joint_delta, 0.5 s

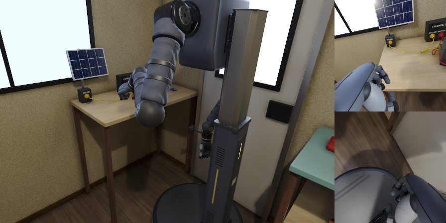R joints -9 21 -61 55 6 -31 131, 101 -151 513, -19 60 -78, 22 -74 -63, 10, tips 17 29 106, 17 65 108, 7 43 74, -10 41 66, -22 39 59. L joints -15 32 -25 133 -3 -63 68, 390 153 920, 18 -36 -92, -95 -31 -6, 10, tips 18 -29 107, 18 -65 108, 6 -44 74, -10 -40 66, -21 -39 60. Torso joints 815. Base. Camera -426 844 1319, 58 -71 -40, -77 -64 3

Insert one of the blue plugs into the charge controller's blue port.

R500500500500500500500501t499500500i500500499m500500500r500500499l501500500 L501498499499499499499501t500501500i500500501m500500501r500500500l500500500 B500500367
